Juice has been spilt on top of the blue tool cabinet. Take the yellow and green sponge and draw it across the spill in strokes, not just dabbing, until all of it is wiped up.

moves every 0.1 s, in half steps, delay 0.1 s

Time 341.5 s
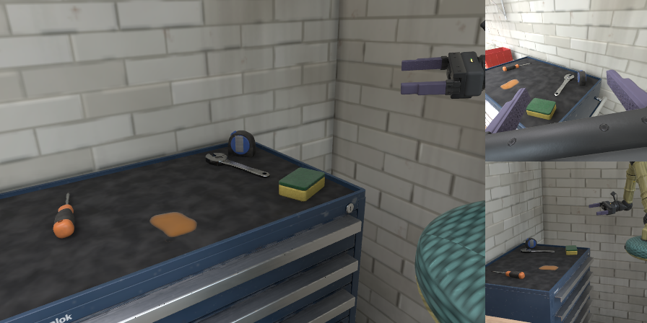C520 R579526440407507535533478592110e621451389

hold
R492504499496502495500
R479508498492506489500
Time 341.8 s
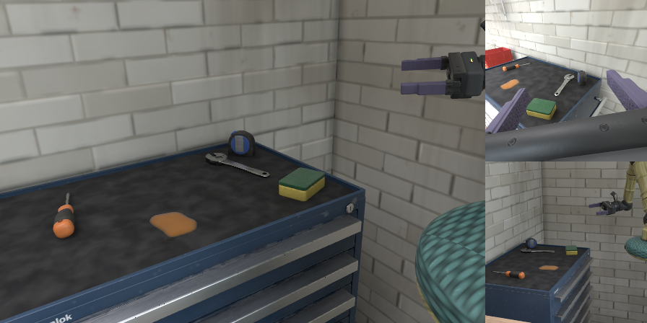C520 R578526440407507535533478592110e621451389

R464514495486508481500
R452522493481510474500
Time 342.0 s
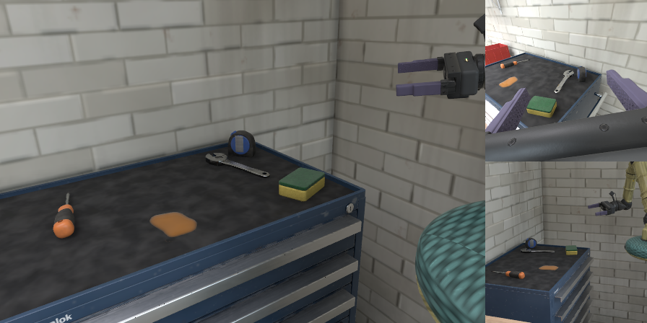C520 R576527440408513537534480592110e619449387

R448526494477512472500
R448528494477512472500
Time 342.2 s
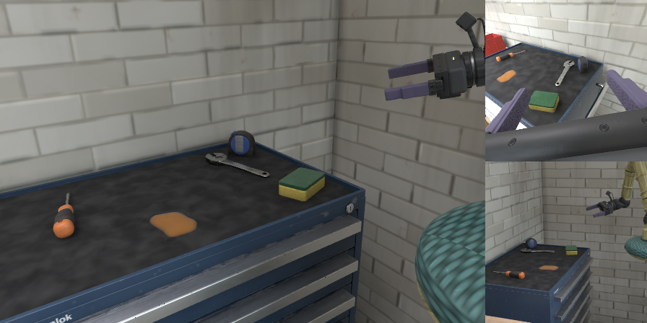C520 R570530439412525539536483592110e613446384

R451532491479512471500
R453534490477512469500
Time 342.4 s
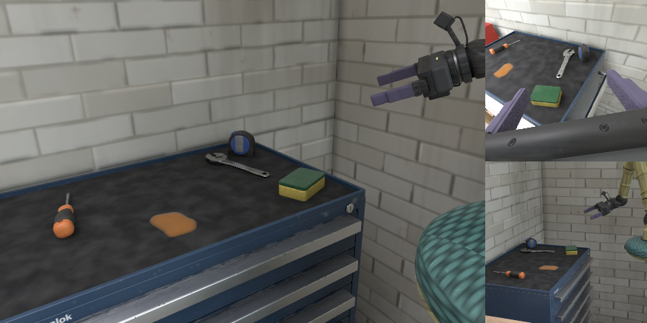C520 R565533438417538540538487591110e608442380

R453534490476512471500
R453534490477512472500
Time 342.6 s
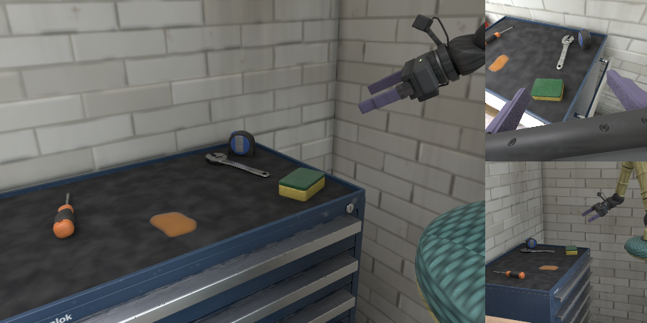C520 R559537437423550540541490591110e602440376

R454536492479512471500
R456536490477512469500
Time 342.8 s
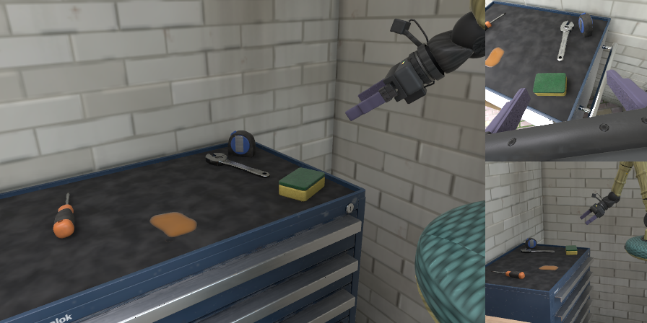C520 R554541436431561538544494589110e598438373

R457538489477512469500
R460538490477512472500
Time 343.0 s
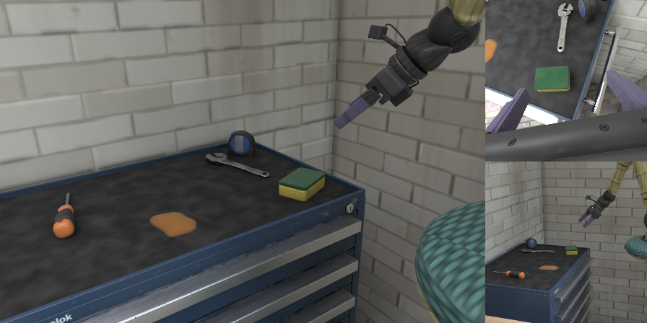C520 R550545435440572536547496588110e594438372

R463538490478510474500
R467534492481510474500e451508511
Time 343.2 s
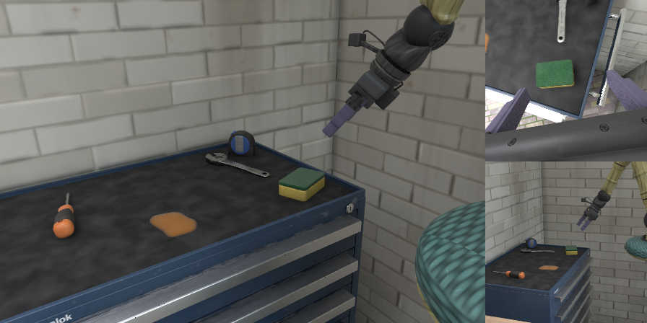C520 R545550434449580532551498586110e590438372

R470532493482510476500e434510509
R470534493482510479500e425514506
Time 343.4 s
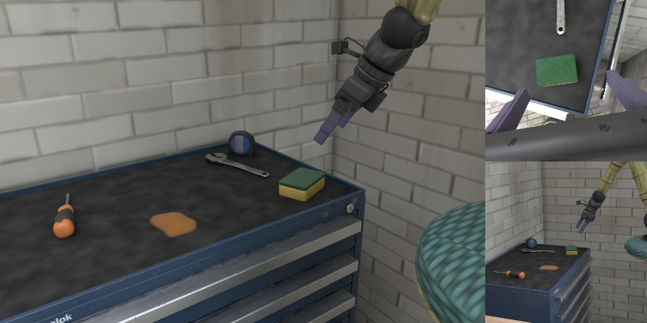C520 R542553433458586528553499585110e586439373

R474536495482510479500e420520507
R478536497485510479500e426522507
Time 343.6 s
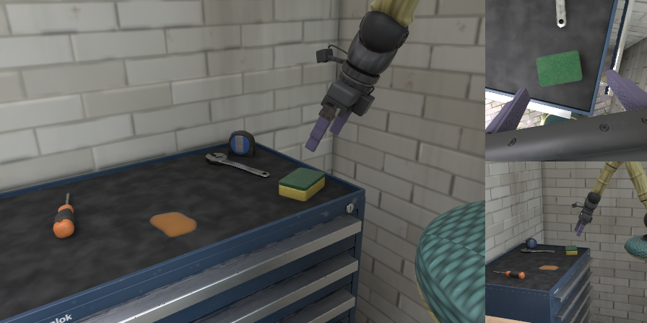C520 R539557432466591523556500583110e578440374

R483534497490508483500
R489526498493504490500
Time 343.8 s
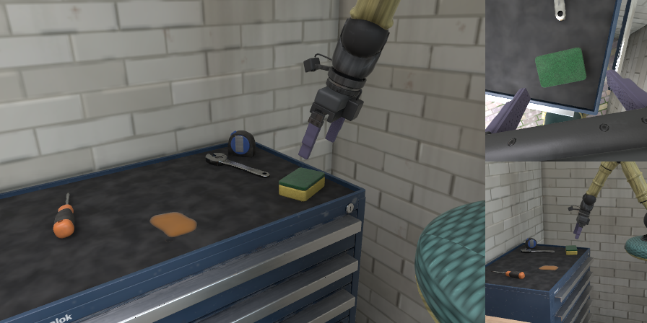C520 R536561432473594519559500581110e570443375

hold
hold
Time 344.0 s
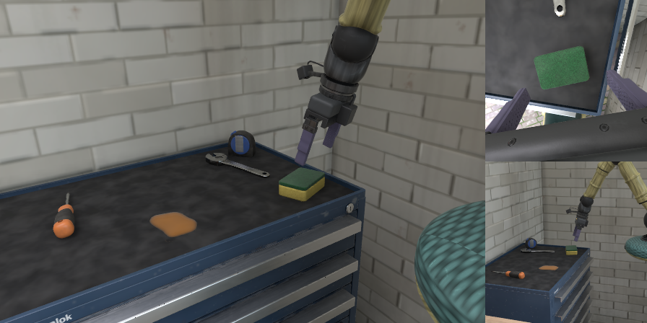C520 R535563432476596517560500580110e565445376

hold
hold
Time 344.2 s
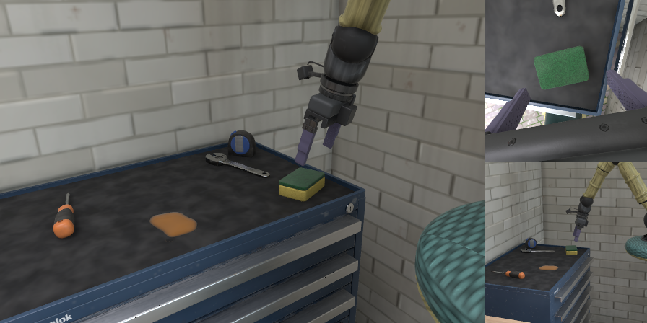C520 R535563432476596517560500580110e565445376

R492520499
R482540499
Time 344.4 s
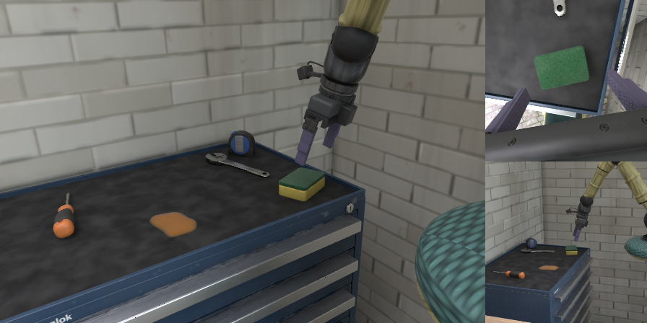C520 R535563432476595518560500580110e565445376

R478552501
R482552506
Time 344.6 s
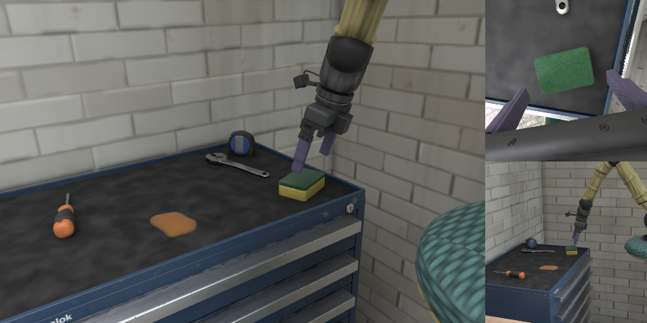C520 R533569432476596517560500580110e563447379

R488548507
R490542507
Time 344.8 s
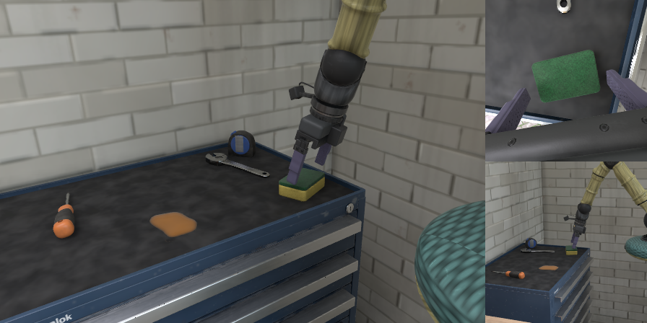C520 R531574433476596517560500580110e562450384

R490536507
R492528506
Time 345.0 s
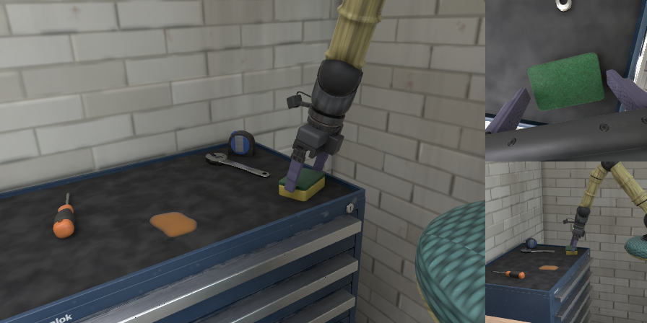C520 R530579433476596517560500580110e562453389

R497516502
R500504500
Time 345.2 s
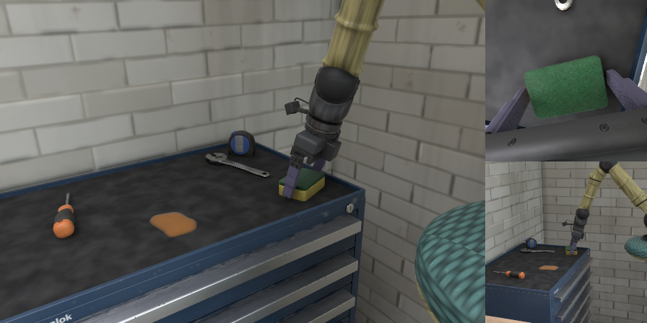C520 R529582434476596517560500580110e562455392

hold
hold
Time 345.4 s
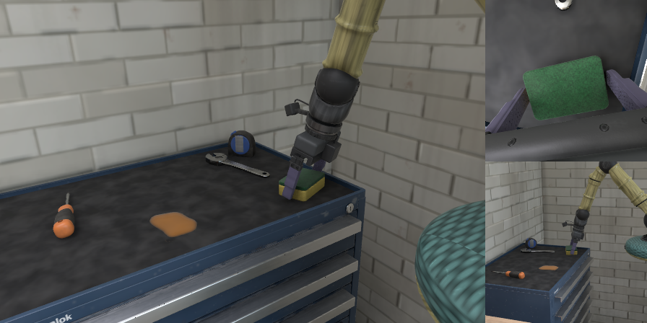C520 R529582434476596517560500580110e562456393

R500500500500500500469
hold
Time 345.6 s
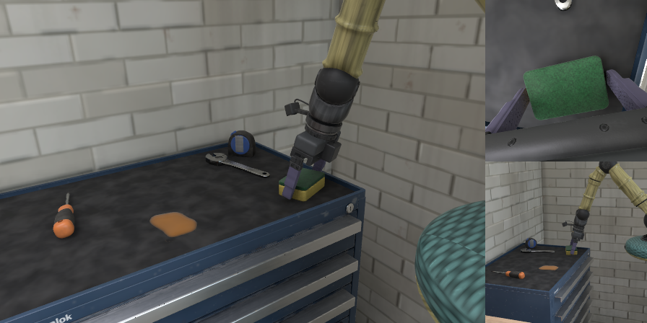C520 R529582434476596517560500580110e562456393

hold
hold
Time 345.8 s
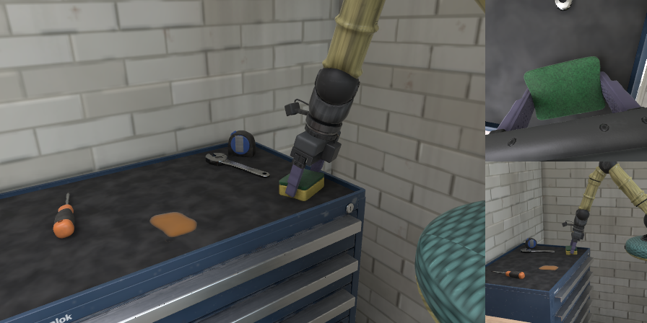C520 R529582434476596517560500580082e562456393

R499496498
R489480496
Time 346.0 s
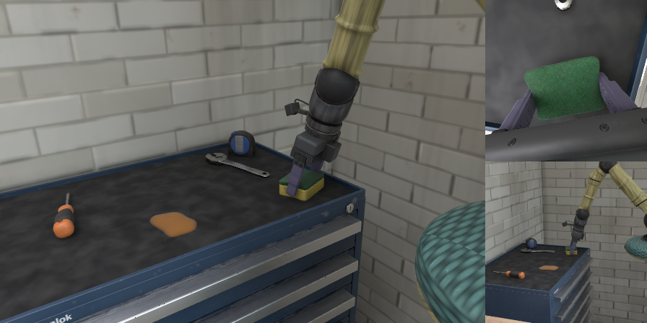C520 R529582434476596517560500580081e562456393

R476464491
R450462480
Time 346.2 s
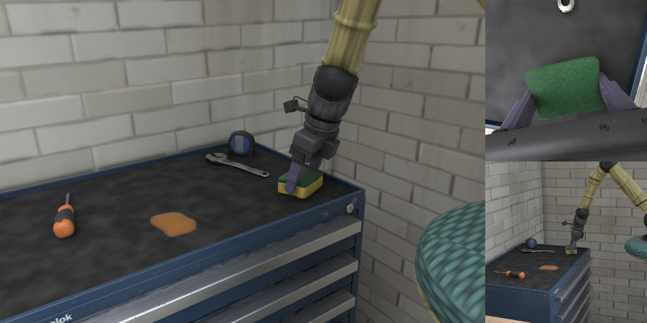C520 R528579433476595517560500580081e561455391

R430472472
R416484467
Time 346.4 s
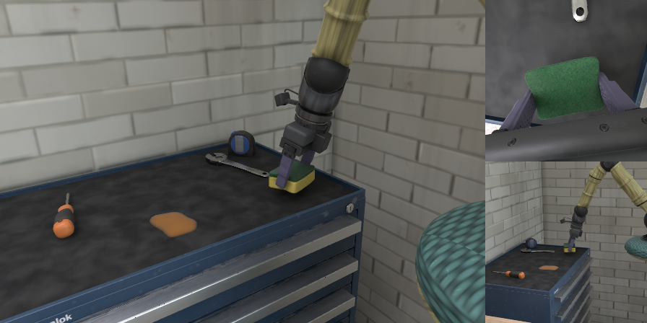C520 R522575431476596517560500580081e556453385

R411494464
R408500463
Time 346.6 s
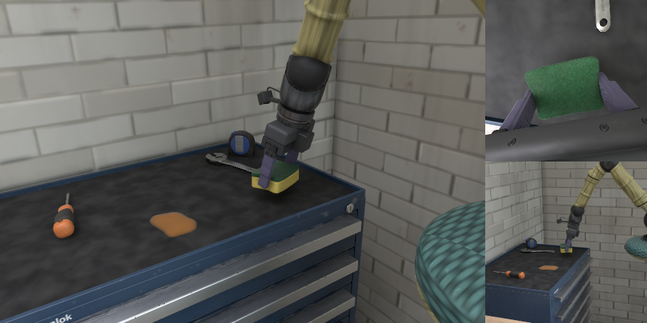C520 R513574427476596517560500580081e549453379

R408504463501500502500
R411508464
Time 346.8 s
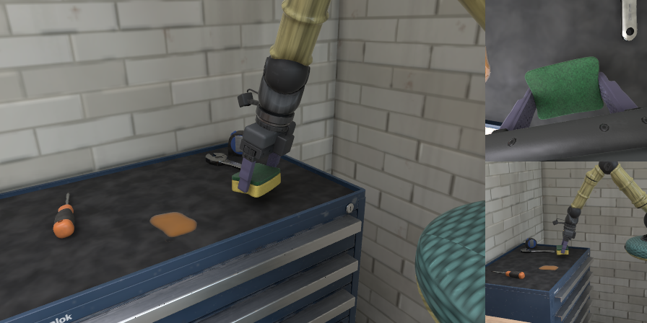C520 R503574423476596517560500580081e542455373

R416512467
R433514473501498502500
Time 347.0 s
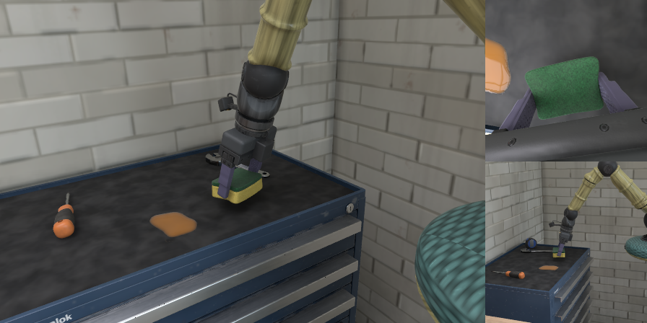C520 R494576419476595518560500580081e536457369

R453512480
R477506492501500502500
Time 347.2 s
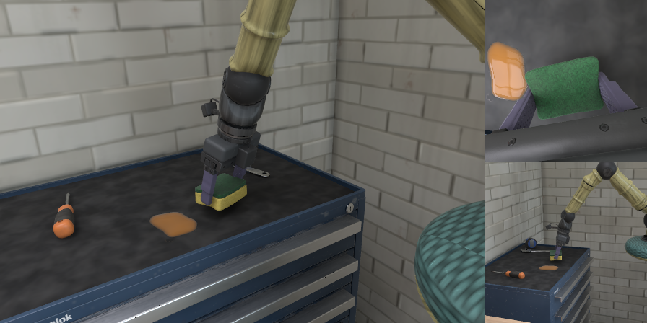C520 R487577416475595518559500581081e531460365

R493502498
hold
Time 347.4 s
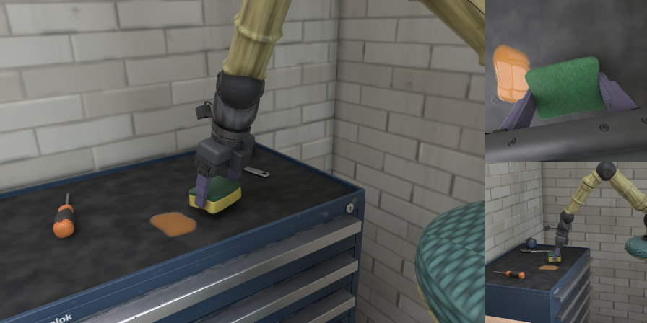C520 R485578416475595518559500580081e529462364

hold
hold
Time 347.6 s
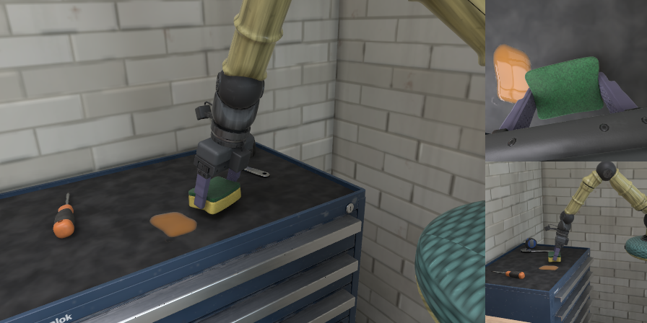C520 R485578416475595518559500580081e529462364

hold
R496518495
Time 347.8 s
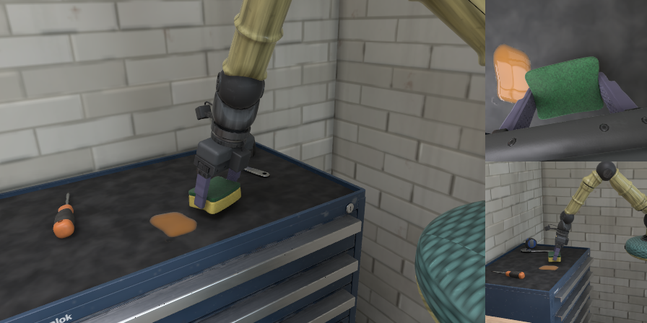C520 R485578416475595518559500581081e529462364

R490534487
R477528469
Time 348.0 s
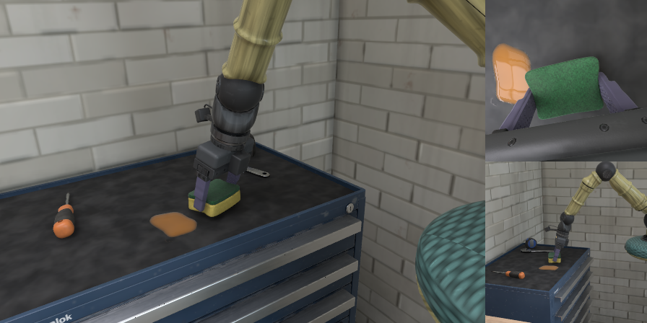C520 R485580415475595518559500581081e529462365

R464510452
R456502438
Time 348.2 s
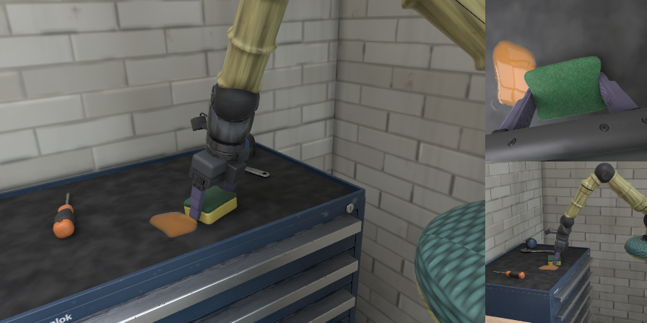C520 R482583412475595518559500580081e527464364

R452504436
R451502437
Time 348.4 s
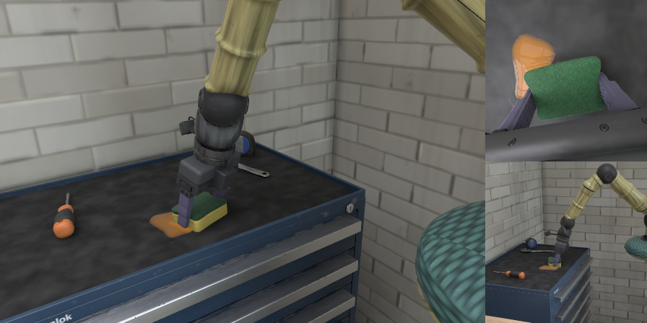C520 R477583405475595519559500580081e524465359

R451502434
R450502432
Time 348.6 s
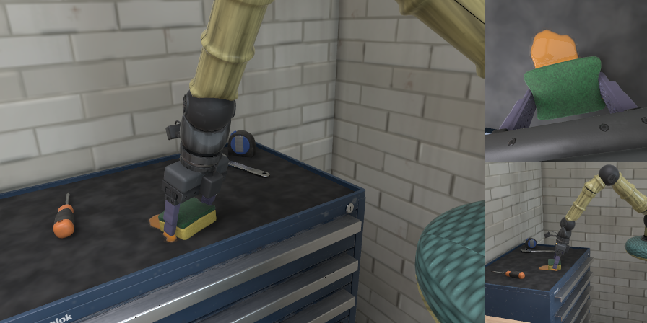C520 R472583399475595519559500580081e521466352

R452502441
R450500470
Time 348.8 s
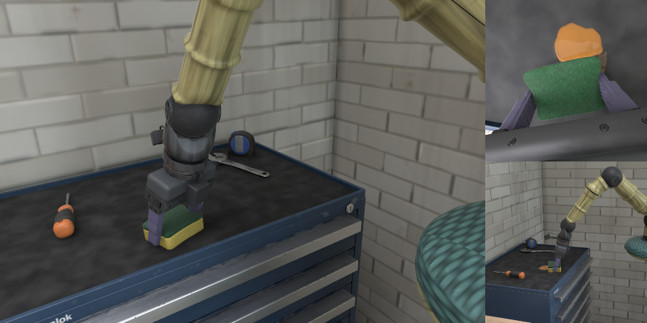C520 R467583392475595519559500580081e519468345

R451500501501500502500
R467502529
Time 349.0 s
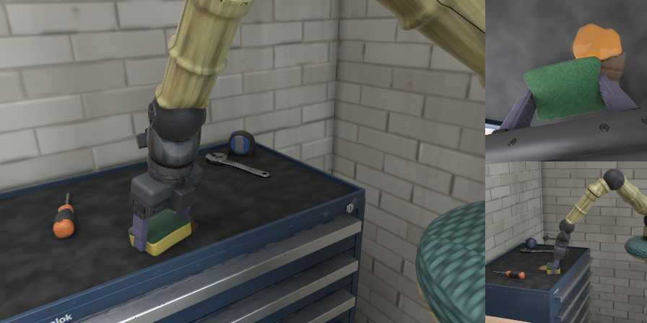C520 R463583389475595519559500580081e516470340

R490502544
R519500556
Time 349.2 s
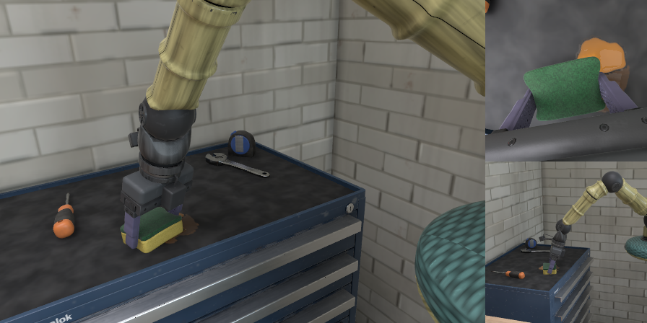C520 R459583393475595519559500580081e514473340

R538500561
R548500564
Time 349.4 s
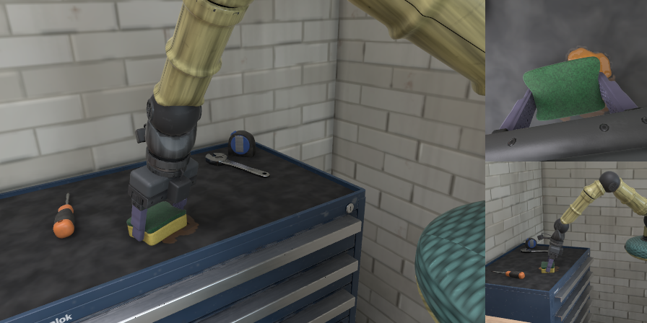C520 R462583399474595519559500580081e515473345

R548502564
R541502562
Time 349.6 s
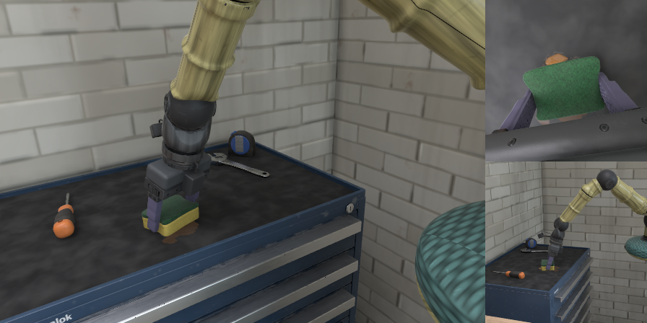C520 R467583406474595519559500580081e517471351

R530500557
R500500550
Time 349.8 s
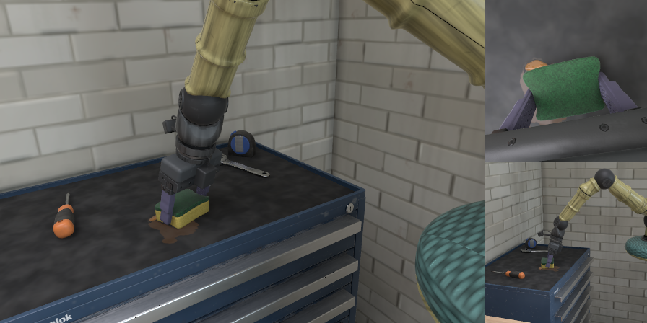C520 R471583412474595519559500580081e519471357

R469502538
R452502506
